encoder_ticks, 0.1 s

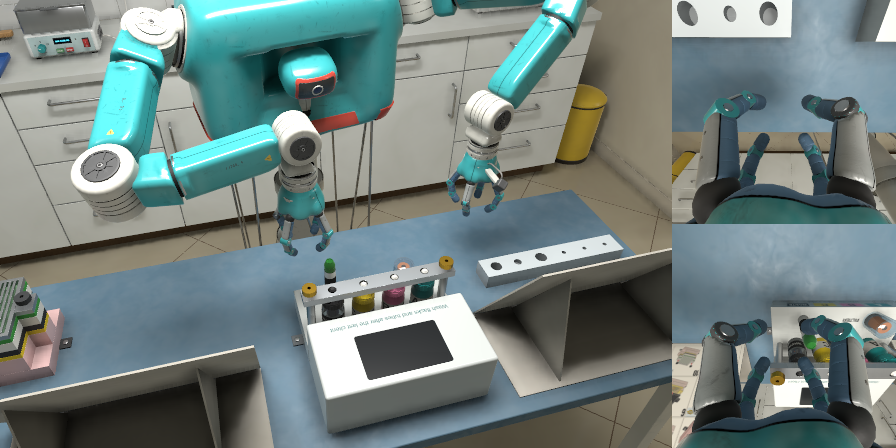R joints 63 36 -63 116 72 -99 51, 360 -109 183, 2 -1 -100, 80 59 1, 53, tips 0 -33 123, 33 0 123, 0 33 123, -33 0 123. L joints 96 64 -124 126 -102 47 26, 338 279 130, 0 0 -100, 60 -80 0, 55, tips 0 34 123, 34 0 123, 0 -34 123, -34 0 124. Torso joints 587. Base. Camera 1054 -320 838, -71 28 -65, 39 92 -2
2760,2462,1327,3371,2868,926,2624,53,0,-33,123,33,0,123,0,33,123,-33,0,123,3139,2778,639,3482,890,2586,2346,55,0,34,123,34,0,123,0,-34,123,-34,0,124,587,0,0,2048

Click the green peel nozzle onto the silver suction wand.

2703,2541,1327,3476,2853,937,2640,55,0,-34,123,34,0,123,0,34,123,-34,0,123,3139,2779,639,3483,890,2586,2346,55,0,34,123,34,0,124,0,-34,123,-34,0,123,586,0,0,2048
